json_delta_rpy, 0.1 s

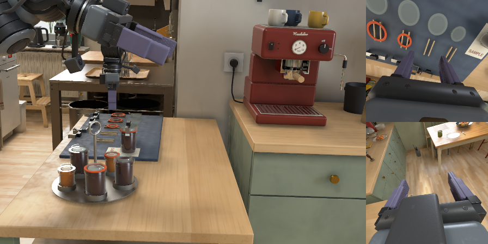R 526 -291 1228, 93 -9 -36, -10 -100 0, 94. L 319 541 927, -1 -1 -100, 14 -99 1, 58. Base. Camera 544 -961 1302, 3 96 -28, 100 -1 4

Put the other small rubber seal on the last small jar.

{"left": {"position": {"x": -2.7, "y": 18.5, "z": -11.8}, "rotation": {"roll": 0.1, "pitch": -0.1, "yaw": -2.2}}}
